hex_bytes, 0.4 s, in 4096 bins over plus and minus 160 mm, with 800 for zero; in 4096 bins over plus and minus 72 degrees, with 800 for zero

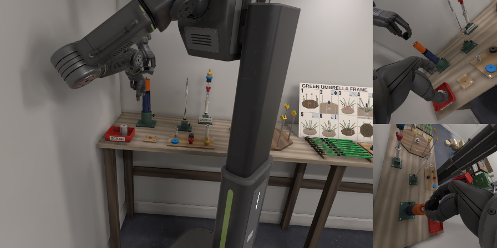R -181 239 1244, -16 98 13, 75 21 -63, 26, tips 13 20 104, 20 58 105, 5 59 105, -9 36 47, -18 35 42. L -180 314 1019, 0 100 0, -5 0 -100, 60, tips 13 -3 104, 20 -75 105, 6 -75 105, -9 -33 56, -18 -33 50. Base. Camera 545, 2 39 92, 100 -6 0

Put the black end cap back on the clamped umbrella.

7F980D885800800800DC17F87D380F80682880B8028138098008008008008008007FC8027FC800800800416800800800800800800800800800800800800800800800800800800
